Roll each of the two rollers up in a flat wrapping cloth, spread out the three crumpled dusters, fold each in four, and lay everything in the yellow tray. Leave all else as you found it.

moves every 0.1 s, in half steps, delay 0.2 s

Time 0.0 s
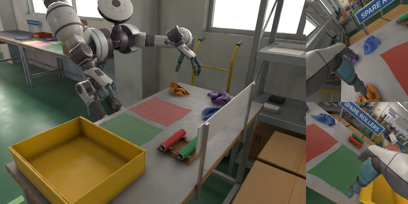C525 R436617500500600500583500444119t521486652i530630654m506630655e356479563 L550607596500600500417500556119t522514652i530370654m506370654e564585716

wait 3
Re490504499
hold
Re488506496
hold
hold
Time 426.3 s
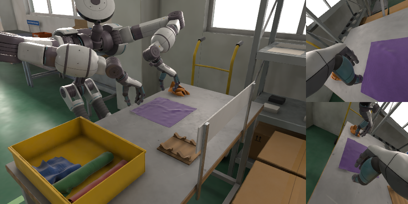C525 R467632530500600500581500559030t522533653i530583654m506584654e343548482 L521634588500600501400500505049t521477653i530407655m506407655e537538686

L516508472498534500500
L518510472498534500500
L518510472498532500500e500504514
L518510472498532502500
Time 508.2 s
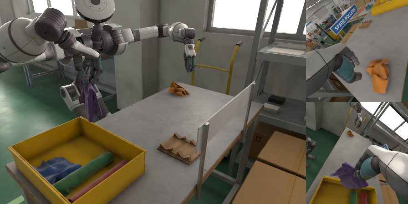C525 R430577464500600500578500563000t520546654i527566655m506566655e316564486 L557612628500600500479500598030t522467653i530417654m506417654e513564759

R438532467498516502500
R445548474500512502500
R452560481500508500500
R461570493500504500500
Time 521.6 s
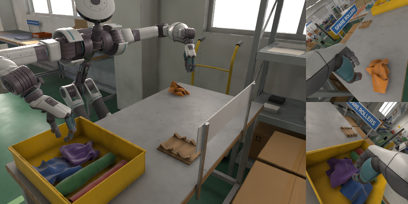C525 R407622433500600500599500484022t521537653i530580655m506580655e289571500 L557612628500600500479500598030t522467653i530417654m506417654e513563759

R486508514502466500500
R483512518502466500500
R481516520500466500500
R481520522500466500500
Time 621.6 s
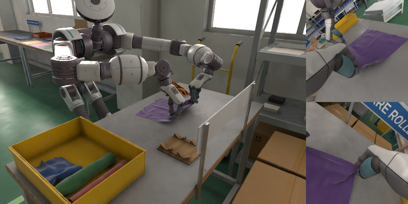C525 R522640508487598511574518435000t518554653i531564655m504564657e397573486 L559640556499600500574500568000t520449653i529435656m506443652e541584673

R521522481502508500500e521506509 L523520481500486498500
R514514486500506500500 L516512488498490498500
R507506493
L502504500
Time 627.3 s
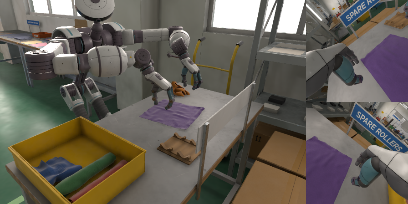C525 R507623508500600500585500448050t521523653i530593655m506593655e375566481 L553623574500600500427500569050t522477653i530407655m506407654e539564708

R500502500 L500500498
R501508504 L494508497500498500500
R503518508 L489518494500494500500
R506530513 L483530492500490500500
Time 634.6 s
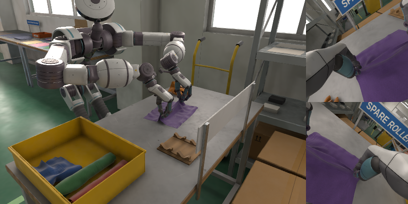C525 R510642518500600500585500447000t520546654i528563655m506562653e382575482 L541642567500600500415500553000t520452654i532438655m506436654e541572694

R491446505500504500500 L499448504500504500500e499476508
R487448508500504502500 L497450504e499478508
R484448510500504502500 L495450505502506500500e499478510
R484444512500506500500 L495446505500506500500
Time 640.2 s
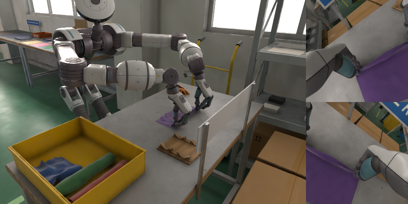C525 R529648502480597516576526440000t520547654i528563655m506562653e405577490 L565648548480597516424475560000t520452654i532438655m506436655e541574670

hold
hold
R501502496498500498500t504530488 L502500500498500498500t505469487m501510495
R503502496497500495500t503520492i501489495m500500498 L504500499497500495500t503479492i497511495m501503497
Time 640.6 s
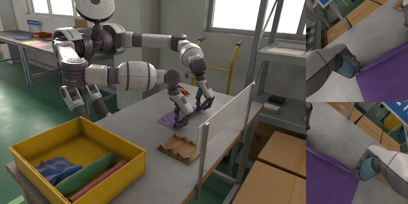C525 R530649502480597516576526440000t520547654i528563655m506562653e406577490 L566649547479596516424474560000t520452654i532438655m506436655e541574668

R503500494495500493500t502501497i502506499m499512500 L504500499495500493500t502499497i498493499m500491499
R505500495493500491500t501487500i502517500m500513500 L506500499493500491500t501514499i498487499m500487499
R505502495491500491500t501484501i501518500m500517502 L506502497491500489500t502517500i498481500m500484500
R507502495489500490500i501514500m500512501 L507502495491500489500t500516501i499483500m500488501
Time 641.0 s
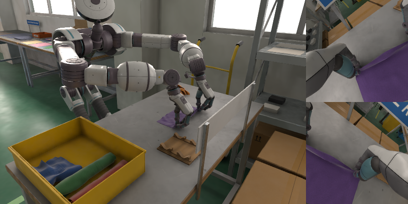C525 R530649501482597514576523439000t521548652i529566655m506566653e405577490 L567648547482597514424477560000t520451653i531435655m506433654e541574669

R507500493489500488500i500505500m500507501e492496497 L507502493491500489500t500506501i500492500m500494501
R509500493491498489500t500499500 L509500491491500489500
R511498491491498489500 L510498489489500488500t500499500
R514500490491500489500 L512500489491500491500
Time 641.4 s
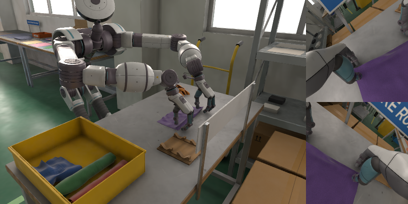C525 R532649500490599508577513438030t522532653i530584655m506583654e403578489 L569649546490599508422487561031t521468653i530416654m506417654e541575672

R516498488493500491500 L516496488491500491500
R516496488495500493500 L518494488493500493500
R514496488497500495500 L514496490497500495500
R509496491497500495500 L509498491498500498500
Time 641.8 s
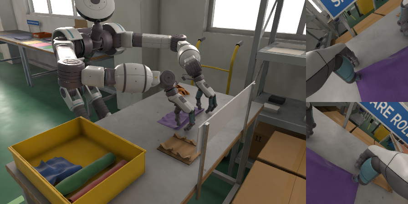C525 R535648497497600502578504438030t522532653i530584655m506583655e402578489 L571648543497600502421496562031t521467653i530417654m506416654e541576673

L505498495498500498500
R502500498
hold
hold
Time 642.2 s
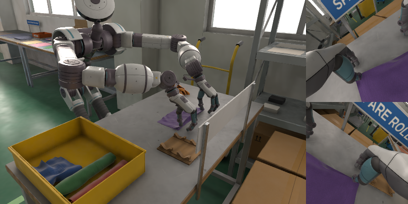C525 R537648495500600500579500438030t522532653i530584655m506583655e403578489 L574648542500600500421500562030t521467653i530417654m506416654e541576672

hold
R502482498t500499500i500501500m500501500 L504486501e500486498
R502464498t500496500i500504500m500505500 L506468501
R503444505500490500500t500492500i500508500m500508500 L509448511500504500500
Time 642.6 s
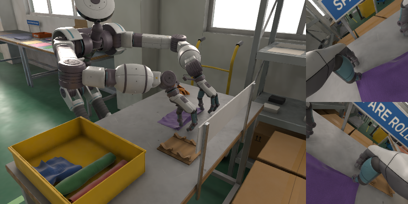C525 R537648495500600500579500438030t522532653i530584655m506583655e403579489 L574648542500600500421500562030t521467653i530417654m506416654e541576672

R500442512500480500500t500491500i500508500m500508500e491470495 L509446525500508500500
R499446520500472500500t500494500e483470492 L512442542500514500500
R496460526500468500500e483480492 L511446554500518500500e501474563
R492470527502464500500m500501500 L511450564500520500500e500474573
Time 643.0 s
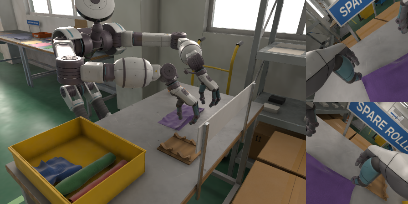C525 R538638496500600500583500444045t522525653i530591655m506591655e402574488 L575639544500600500423500564030t521467653i530417654m506416654e542572676

R496466526502464500500 L511448564500522502500
R494472527502464500500 L511454568500522502500
R494472527502464500500 L511456568500522502500
R494472527502464500500 L509456570500522502500
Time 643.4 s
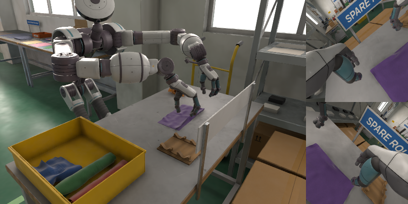C525 R537630502500600499595500469050t521523653i530593655m506593655e399570487 L577627558500600500435500576030t521467653i530417654m506416654e542567690

R496474528502464500500 L502460571502522502500
R498482530500464500500 L496470574502520500500e486490573
R498488530500464500500e504500501 L489480577500518500500e481492578
R498494532502464500500e504502501 L483488578500516502500
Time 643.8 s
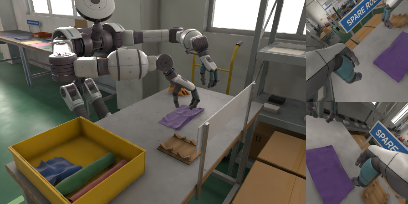C525 R536624508500600500600500495050t521523653i530593655m506593655e397570486 L578618573500600500447500585030t521467653i530417654m506416654e540566705

R498494532502464500500 L481490580500516502500
R500496532502464500500 L479494580502516502500
R500494530502464500500 L479492578502516502500e472498575
R498498532502466502500 L477492578502516502500
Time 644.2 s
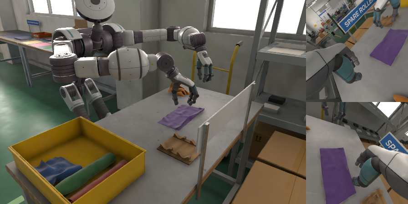C525 R535623515501600500598500521050t521523653i530593655m506593655e397571486 L574615589501600499458501591030t521467653i530417654m506416654e535566721

R498496532500466500500 L479492578500516502500
R497502534500464502500 L477496582502516502500
R500496532500464500500 L479494578502516502500
R500494528502468500500 L482494570502514502500
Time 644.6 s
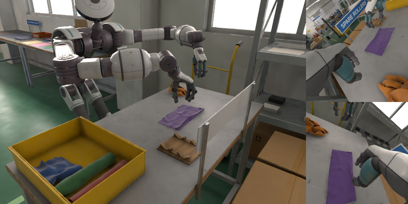C525 R534622522500600500589500545050t521523653i530593655m506593655e400573488 L570614605501600499469501595030t521467653i530417654m506416654e529566736

R499498522502474502500 L486496559500512502500
R500498516500480502500 L488494543500508500500
R500498512500488500500 L492496527
R499500504500494500500 L496498514502502502500
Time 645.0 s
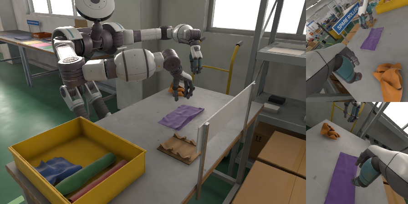C525 R534621527500600500577500563050t521523653i530593655m506593655e405576490 L566612619501600499478501598030t521467653i530417654m506416654e521568749

hold
hold
hold
R504500501t500501500i500499500m500499500 L493502489500506500500t500503500i500498500m500498500
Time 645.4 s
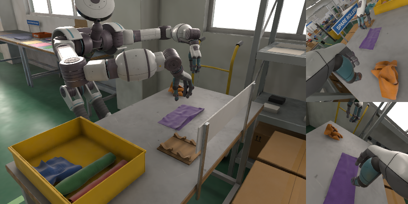C525 R534621528500600500575500567050t521523653i530593655m506593655e406577490 L565612622500600500479500598030t521467653i530417654m506416654e519568752

R508500497502498500500 L487504476500510500500t500506500i500494500m500494500
R513500494502494502500 L481506461500516500500t500508500i500492500m500492500
R517502492502492502500 L477506450500520500500
R519502491502494502500 L472508442500524500500e529494453
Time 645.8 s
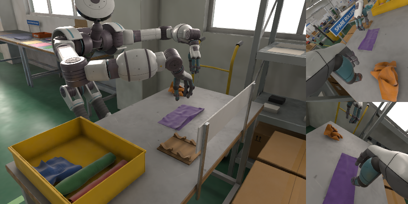C525 R535621528500600500574500567049t522523653i530592655m506592655e407577491 L563612620500600500483500599036t521470653i530414654m506414654e521568750

R519504491502494500500e525496509 L470508439500526500500e531492448
R519502491500492500500e527496512 L468506437500526500500
R521498491500492502500e530498516 L468506437500526500500
R521504493502492502500e532504518 L468508437500528500500
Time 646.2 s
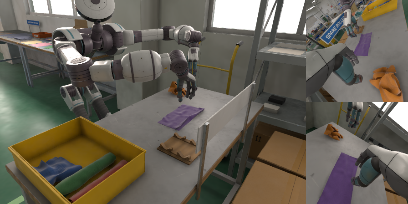C525 R539622526498600502570500571048t522523653i530592655m506592655e412577493 L557614606500600500502500600047t521476653i530408654m506408654e526567741

R521508493502492502500 L470508439500528500500
R519508495502492500500 L468508437498526502500
R519512497500492500500 L468508437498526502500
R517512496500492500500 L468508439500524500500
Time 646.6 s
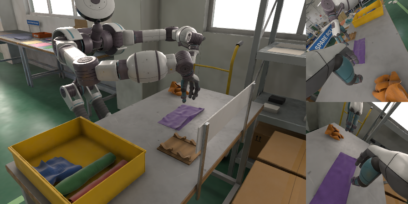C525 R543622525497600503566500575048t522523653i530592655m506592655e419578497 L552615595500600501519499598047t521476653i530408654m506408654e533567728

R514516498500494502500 L468510439500522498500
R512520498500496502500 L468512439498518500500e517504436
R510520501500496500500 L468512439498516500500e515502437
R506520501500496500500 L468514439498514498500e512502439
